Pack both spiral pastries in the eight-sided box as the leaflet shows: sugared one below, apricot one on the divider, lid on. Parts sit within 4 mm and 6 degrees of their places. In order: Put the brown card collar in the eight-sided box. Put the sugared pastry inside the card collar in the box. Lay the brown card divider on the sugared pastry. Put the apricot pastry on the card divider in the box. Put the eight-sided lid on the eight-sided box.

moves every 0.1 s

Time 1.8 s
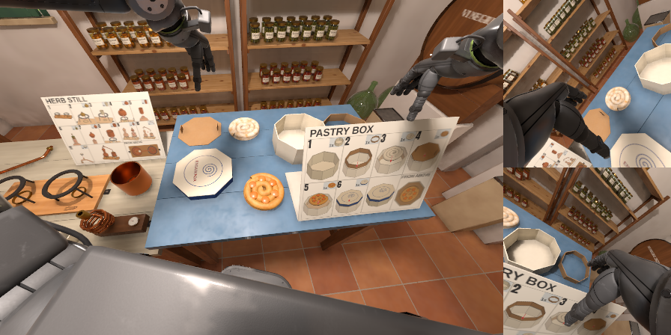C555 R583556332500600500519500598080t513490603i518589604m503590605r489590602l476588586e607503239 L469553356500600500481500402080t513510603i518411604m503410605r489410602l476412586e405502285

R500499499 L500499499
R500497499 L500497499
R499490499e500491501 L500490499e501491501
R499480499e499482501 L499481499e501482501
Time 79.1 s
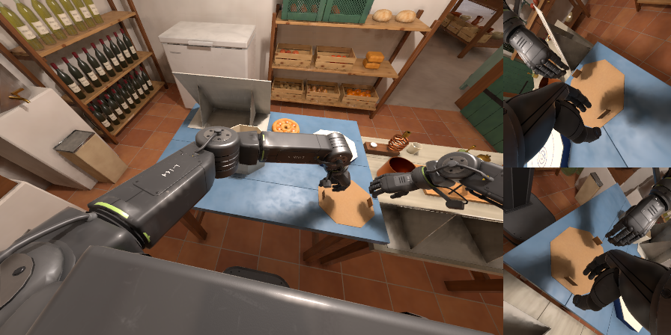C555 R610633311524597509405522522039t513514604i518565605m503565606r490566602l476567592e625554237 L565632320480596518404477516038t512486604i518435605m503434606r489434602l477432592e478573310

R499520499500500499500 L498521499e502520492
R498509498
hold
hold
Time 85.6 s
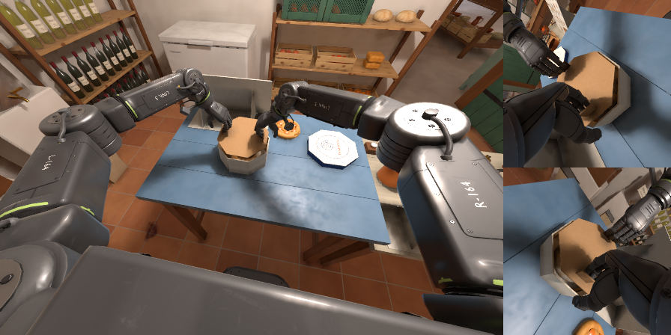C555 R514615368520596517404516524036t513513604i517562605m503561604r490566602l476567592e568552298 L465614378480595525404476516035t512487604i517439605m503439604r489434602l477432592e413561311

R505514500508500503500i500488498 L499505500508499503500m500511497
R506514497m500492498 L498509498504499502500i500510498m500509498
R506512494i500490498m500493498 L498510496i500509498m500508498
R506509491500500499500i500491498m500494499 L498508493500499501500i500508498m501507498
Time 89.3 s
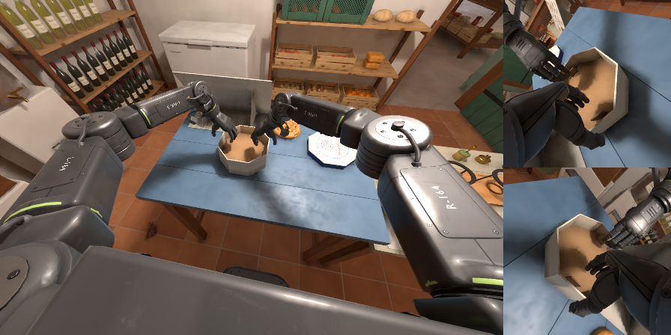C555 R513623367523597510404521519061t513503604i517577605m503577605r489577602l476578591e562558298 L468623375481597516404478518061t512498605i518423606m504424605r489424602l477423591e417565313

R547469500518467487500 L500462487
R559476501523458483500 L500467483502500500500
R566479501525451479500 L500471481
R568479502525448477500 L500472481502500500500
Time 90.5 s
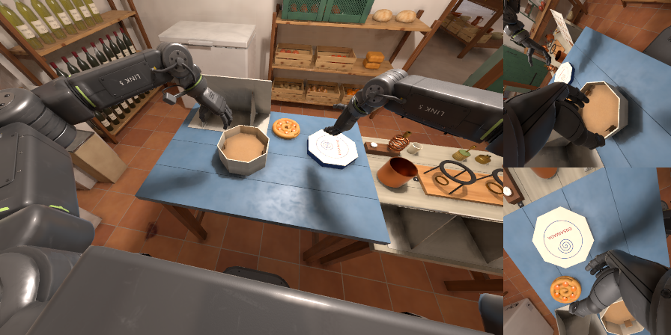C555 R574595370474545586514589457061t513503604i517577605m503577605r489577602l476578591e607542274 L467591358481596523404477516061t512498605i518423606m503424605r489424602l477423591e400549304

R557475488513448463500 L499471480e491481491
R558476486511448462500 L499471480502500500500e492481491
R558478484509449460500 L499471480e493481491
R559479482508450459500 L499471480501500500500e493483491
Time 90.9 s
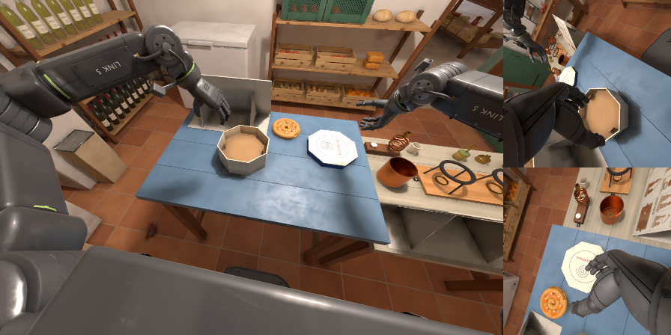C555 R593586365446553566568573496061t513503604i517577605m503577605r489577602l476578591e615541263 L467581352482595525404477515061t512498605i518423606m503424605r489424602l477423591e396542301

R560480481506451458500 L498471481501500499500e494483491
R561481480504451458500 L498471481502500499500e494482490
R561482479502453458500 L498472481e495482490
R561483479501455458500 L499473481502500500500e495481489
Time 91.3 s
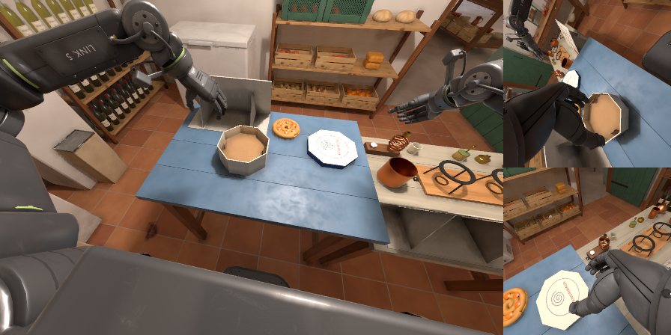C555 R614581358449577537583533546061t513503604i517577605m503577605r489577602l476578591e619540254 L466571346482595527404478514061t512498605i518423606m503424605r489424602l477423591e393536297

R559484479500459460500 L499474482e497481490
R555486481499463463500 L499476484501500500500e497482490
R545489484499470469500 L498481488501500500500e498488493
R533492488500478476500 L498486491e499493496
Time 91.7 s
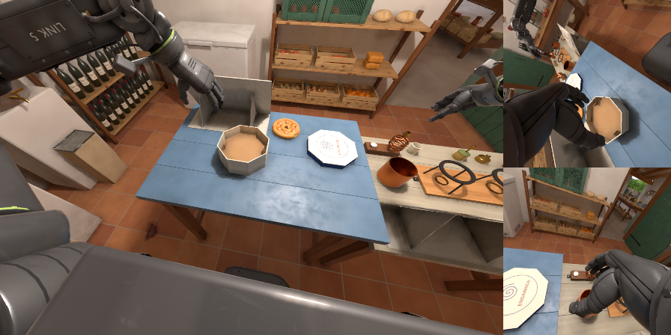C555 R632577351472594520564503577061t513503604i517577605m503577605r489577602l476578591e621540249 L466563341482594529404478514061t512498605i518423605m503424605r489424602l477423591e392530293

R519495492500487486500 L499492494e499497498
Le500497499
hold
R499499499500500499500
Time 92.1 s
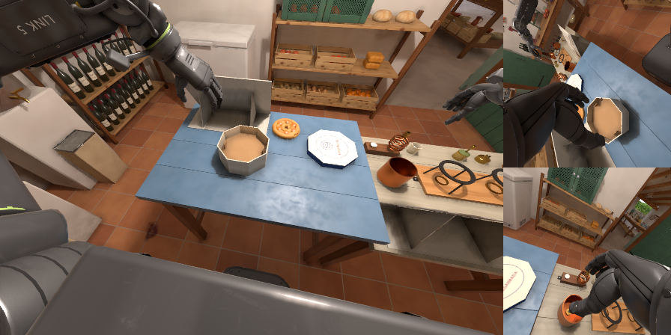C555 R640576349485597516551494586061t513503604i517577605m503577605r489577602l476578591e622541247 L466560339482594529404478514061t512498605i518423606m503424605r489424602l477423591e391529293

hold
hold
hold
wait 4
Lt503499500i500497499m500499500
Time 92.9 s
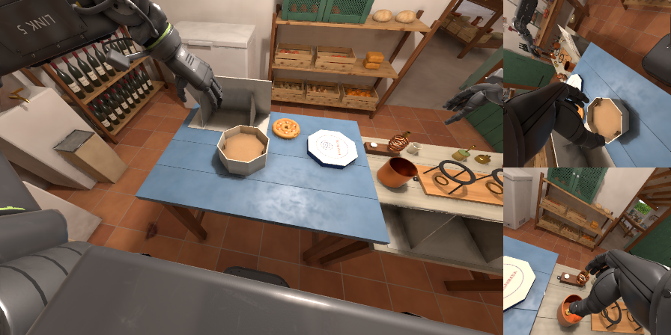C555 R640576349485598516551494586061t513503604i517577605m503577605r489577602l476578591e622541247 L466561339482594529404477514061t512498605i518423605m503424605r489424602l477423591e391529293

Lt520488501i502484496m500490501r500496500l500498499
Lt540466492i506469488m500470496r498482497l496493497
Lt542444477i509464480m501458487r495469491l491486492
Lt523441468i508473478m501462481r493464482l486477483
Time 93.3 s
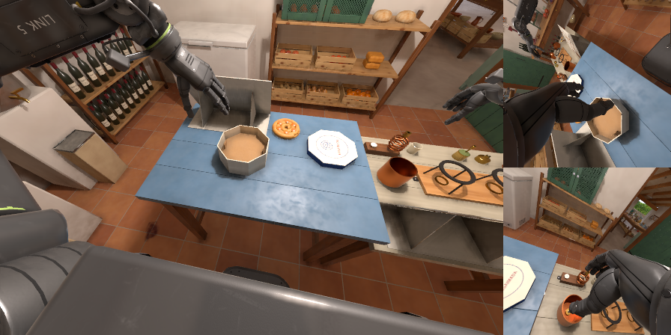C555 R640576349485598516551494586061t513503604i517577605m503577605r489577602l476578591e622541247 L466561339482594529404477514056t559456592i525387590m504386598r486398597l471414587e391529293

Lt506460474i505485485m501475481r494475483l486480482
Lt500484488i502494492m501488487r496486487
Lt496494497r498492492
Lt497497499l497496494
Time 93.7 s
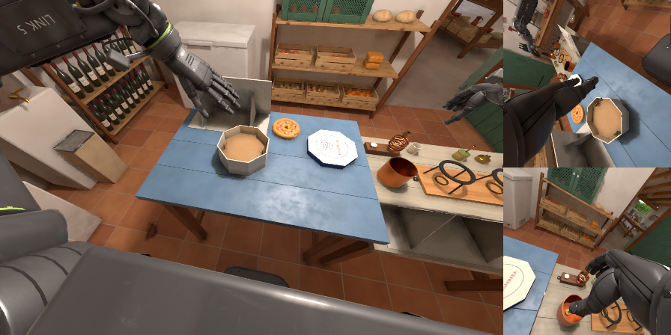C555 R640576349485598516551494586061t513503604i517577605m503577605r489577602l476578591e622541247 L466561339482594529404477514042t560429573i528379581m505369583r481378581l460399574e391529293

hold
Rt505503501i501505500m500501501 Lm500499500l499497496
Rt527519499i504519495m500513501r499505500l500501499
Rt543542488i507532486m500533495r497519497l496508496
Rt537560472i509532481m501542486r494534488l490515492
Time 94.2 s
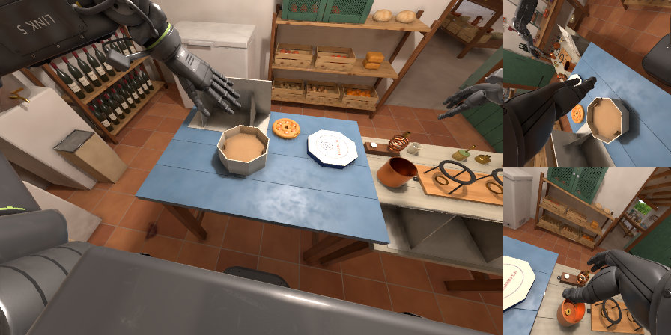C555 R640576349485598516551494586061t540521603i521596600m503593606r488585602l475580590e622541247 L466561339482594529404477514040t558426573i528380581m505368581r481376579l459396569e391529293

Rt518552470i507526479m501537479r493537479l486522483
Rt502532478m501522482r495524483l487518482
Rt497512491i502507492m501510489r497512489
Rt497505498r499505494
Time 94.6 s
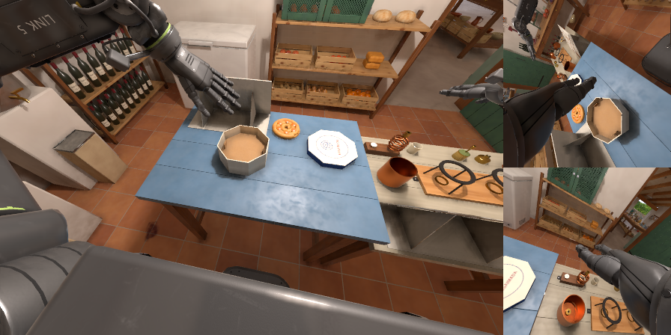C555 R640576349485598516551494586042t559572573i528622579m505631584r481622582l460603571e622541247 L466561339482594529404477514040t558426573i528379581m505368582r481376579l459396569e391529293

Rt498502500
B500499504
B501497514
B502494526
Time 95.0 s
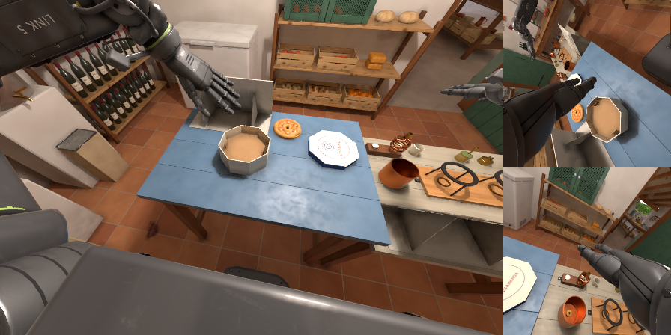C555 R640576349485598516551494586041t557574573i529622578m505632582r481622582l459604569e622541247 L466560339482594529404477514040t558426573i528380581m505368582r481376579l459396569e392529293

B503491538
B504488548
B504486557
B505485565
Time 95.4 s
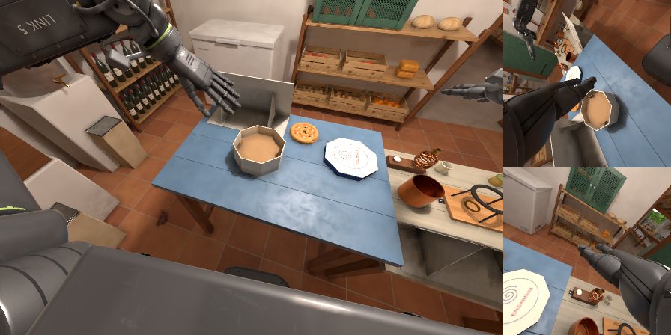C555 R640576349485598516551494586041t557574573i529622578m505632582r481622582l459604569e622541247 L466561339482594529404477514040t558426573i528380581m505368582r481376579l459396569e391529293

B506484571
L499500499 B506483575
B506482576
B506482575
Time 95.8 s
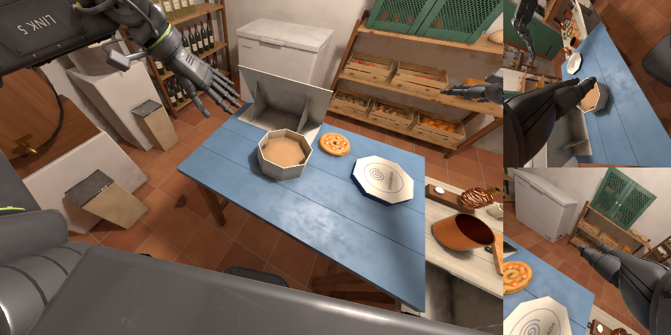C555 R640576349485598516551494586041t557574573i529622578m505632582r481622582l459604569e622541247 L466561339482594529404478514040t558426573i528380581m505368582r481376579l459396569e392529293

B506483573
B505484568
B504486561
B504488552
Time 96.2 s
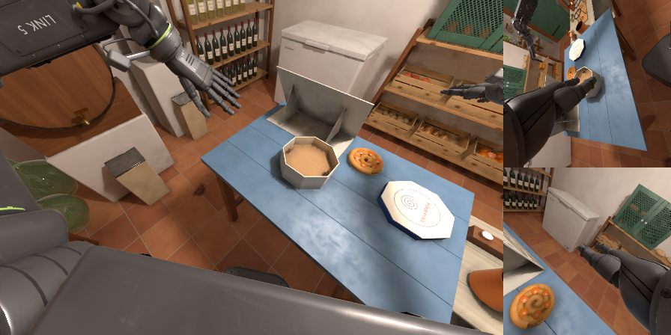C555 R640576349485598516551494586041t557574573i529622578m505632582r481622582l459604569e622541250 L466561339482594529404477514040t558426573i528380581m505368582r481376579l459396569e390529290

B503490542
B502493531
B502496519
hold
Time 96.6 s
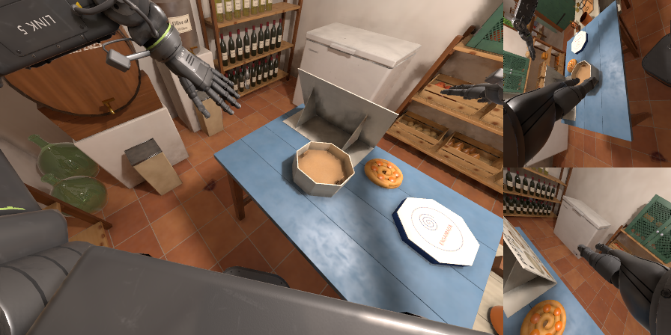C555 R639576349485598516551494586041t557574573i529622578m505632582r481622582l459604569e622541248 L466561339482594529404477514040t558426573i528380581m505368582r481376579l459396569e391529292

hold
hold
R499501498i500499502
R501510498i499494507m500495506r500498502l501496504
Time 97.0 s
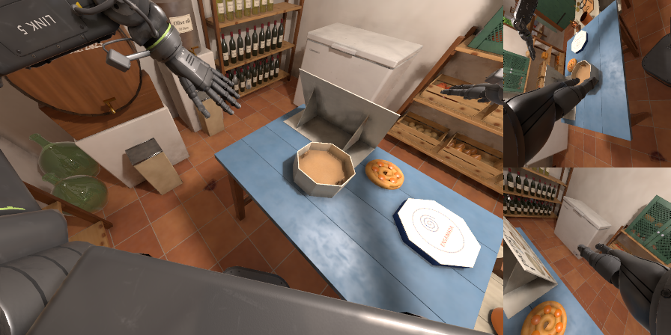C555 R640576349485598516551494586041t557574573i529622578m505632582r481622582l459604569e622541247 L466561339482594529404477514040t558426573i528380581m505368582r481376579l459396569e392529293

R503521497500500499500i499490510m500490511r501493507l502492508
R503532497i499491509
R502539498i498489509m500489509r500495504l501495504
R501542498500501499500i499495505m500489508r500496503l501496502
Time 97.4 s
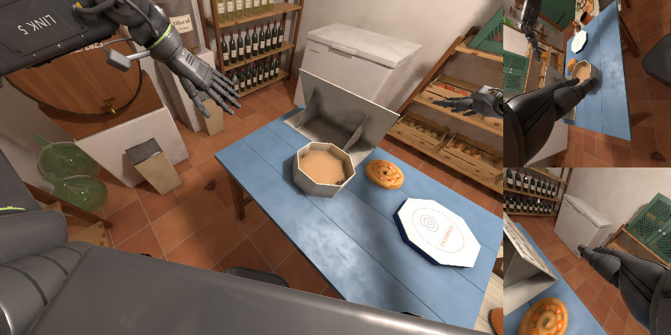C555 R641586348486598516551493586029t557574573i527611590m505621594r482612592l461594580e622544247 L466561339482594529404477514040t558426573i528380581m505368582r481376579l459396569e391529293

R500542498i499495504m500495504r500495502l501496502
R499542498i500499500m500498502r499507493l498505494
R499542499t499501499i500497502m500495504r500502497l499502497
R499542499t498502499i499494504m500490506r501493504l501496503
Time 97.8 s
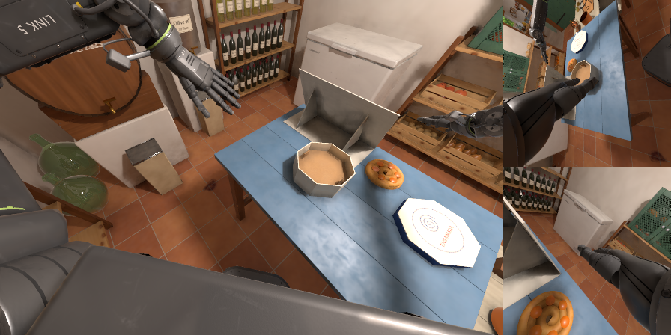C555 R641601348487598516551493586023t557574573i526606594m505614600r482613590l461594579e622548247 L466561339482594529404477514040t558426573i528380581m505368582r481376579l459396569e391529293

R499541499t497502499i499491505m500489506r502487508l503492506
R499541499t496503499m500492504r501490507
R499541499t502498500i501505497m500507496r500502499l500501499e496513512
R499542499i501507496e495514514
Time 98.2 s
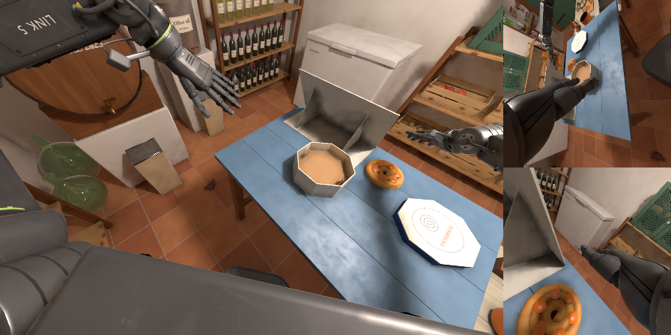C555 R641615348487598516551493586014t554576572i526600598m505605604r483601598l464587584e622553250 L466561339482594529404477514040t558426573i528380581m505368582r481376579l459396569e391529293

R499542498e494514513
R499541499r500502499
R500540498
R499536499
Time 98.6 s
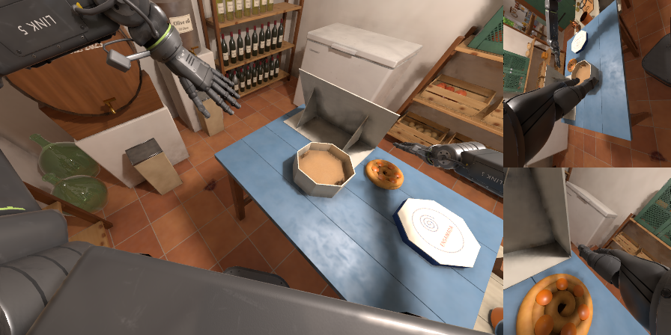C555 R641631348487598516551493586023t557573572i527605594m505613600r483606595l463590582e620559254 L466561339482594529404477514040t558426573i528380581m505368582r481376579l459396569e391529293

R500530499
R499519499
hold
hold
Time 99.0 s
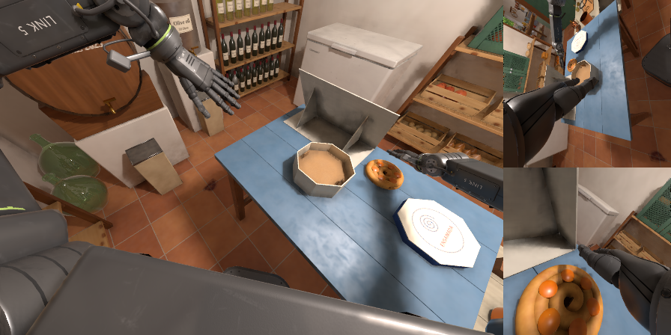C555 R641639348487598516551493586023t557573572i527605594m505613600r483606595l463590582e618563257 L466561339482594529404477514040t558426573i528380581m505368582r481376579l459396569e391529292

hold
hold
R499506499
R499513499500499500500
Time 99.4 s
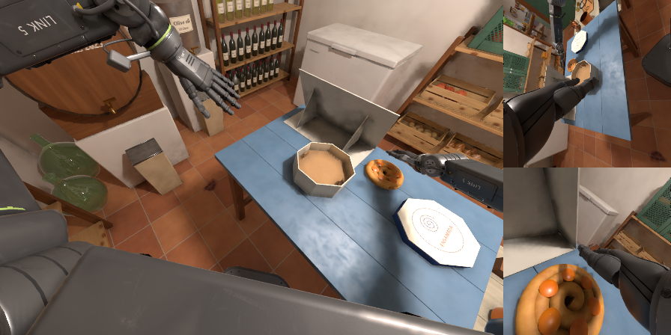C555 R641640348487598516551493586023t557573572i527605594m505613600r483606595l463590582e618563257 L466561339482594529404477514040t558426573i528380581m505368582r481376579l459396569e391529293

R499519499
R499520498
R498520498
R497517497500500500500
